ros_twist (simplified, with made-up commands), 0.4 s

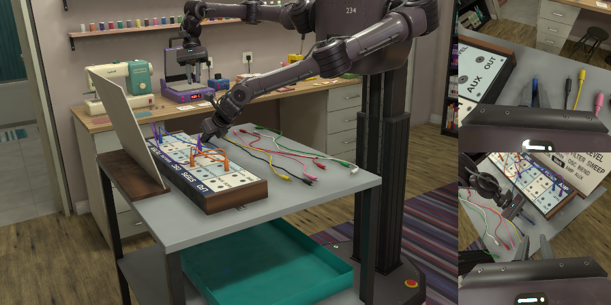R 453 -429 210, 32 45 -83, 70 -70 -12, 22. L 497 -319 17, 6 -74 -67, -100 -8 1, 10. Base. Camera 1323 942 491, -56 -76 -33, -79 61 -6

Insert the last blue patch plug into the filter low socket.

right_twist: {linear: {x: 0.000, y: 0.000, z: 0.000}, angular: {x: 0.00, y: 0.00, z: 0.00}}
right_gripper: {position: 0.022}
left_twist: {linear: {x: -0.003, y: 0.028, z: 0.059}, angular: {x: 0.01, y: 0.19, z: 0.24}}
left_gripper: {position: 0.000}
cmd_vel: {linear: {x: 0.000, y: 0.000}, angular: {z: 0.000}}
